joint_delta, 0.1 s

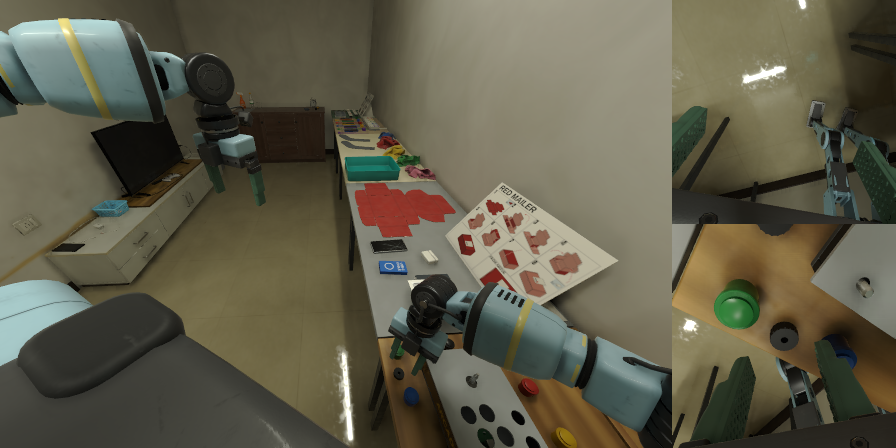R joints 87 10 -98 78 -91 78 79, 418 1 62, -24 6 -97, -20 -98 -1, 46. L joints -6 125 25 99 122 -85 22, 419 425 414, 0 0 -100, 0 -100 0, 110. Torso joints 489. Base. Camera 129 40 647, 72 37 -59, 45 -89 0

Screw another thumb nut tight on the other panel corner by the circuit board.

R497501498500498497500496 B500500500
